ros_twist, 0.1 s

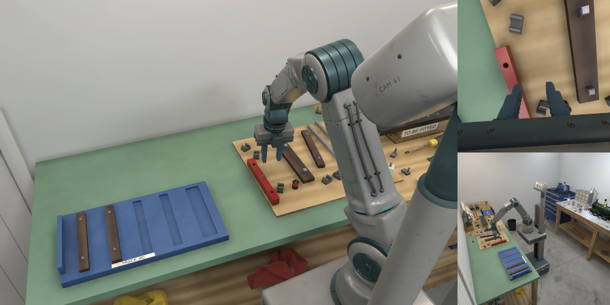R 540 -8 83, 4 0 -100, -22 -97 -1, 36. Camera -251 472 846, 72 -30 -63, -40 -92 -1

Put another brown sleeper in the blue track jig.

twist: {linear: {x: 0.033, y: -0.236, z: -0.002}, angular: {x: 0.04, y: 0.04, z: -0.02}}
gripper: {position: 0.036}
